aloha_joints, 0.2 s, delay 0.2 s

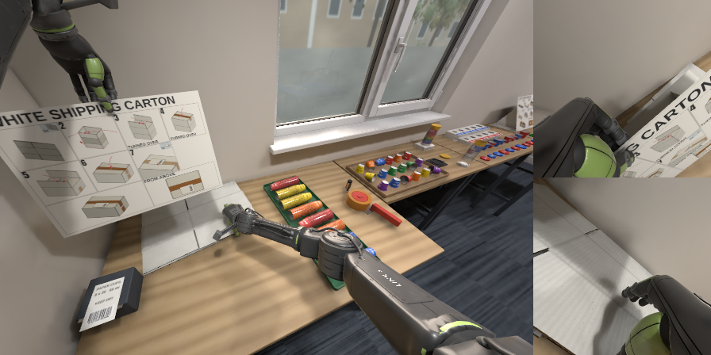R joints 57 -1 -84 51 17 -31 54, 619 113 25, 26 13 -96, 83 47 29, 96, tips 14 -19 119, 21 104 125, 4 106 125, -12 107 121, -28 104 102. L joints 116 28 -68 39 67 -110 23, 578 330 536, -27 -8 -96, -91 -29 28, 0, tips 15 -38 123, 20 -50 125, 4 -49 124, -12 -48 122, -27 -48 109. Torso joints 463. Base. Head -5 38. Camera 111 -5 665, 79 -7 -62, -8 -100 0
[2.026, 0.492, -1.195, 0.680, 1.175, -1.928, 0.408, 0.00, 0.015, -0.038, 0.123, 0.020, -0.050, 0.125, 0.004, -0.049, 0.124, -0.012, -0.048, 0.122, -0.027, -0.048, 0.109, 1.003, -0.022, -1.474, 0.882, 0.292, -0.536, 0.948, 1.00, 0.014, -0.019, 0.119, 0.021, 0.104, 0.125, 0.004, 0.106, 0.125, -0.012, 0.107, 0.121, -0.028, 0.104, 0.102, 0.463, 0.000, 0.000, 0.000, -0.082, 0.659]

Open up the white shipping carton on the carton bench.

[2.038, 0.474, -1.189, 0.642, 1.161, -1.931, 0.388, 0.00, 0.018, -0.070, 0.106, 0.019, -0.025, 0.110, 0.005, -0.045, 0.122, -0.012, -0.045, 0.121, -0.028, -0.049, 0.109, 1.052, 0.023, -1.475, 0.994, 0.345, -0.609, 0.942, 1.00, 0.014, -0.017, 0.120, 0.021, 0.106, 0.124, 0.004, 0.106, 0.125, -0.012, 0.107, 0.121, -0.028, 0.105, 0.103, 0.430, 0.000, 0.000, 0.000, -0.083, 0.659]
